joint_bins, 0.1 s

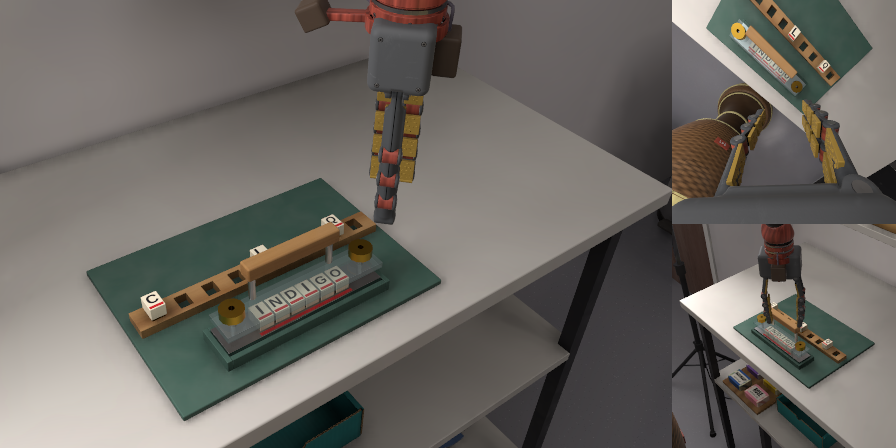R joints 1 2 33 101 0 44 128, 522 -10 182, 1 0 -100, 76 -65 0, 60. Torso joints 254. Camera 69 340 597, 65 -42 -64, -52 -86 3

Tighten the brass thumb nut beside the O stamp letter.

done
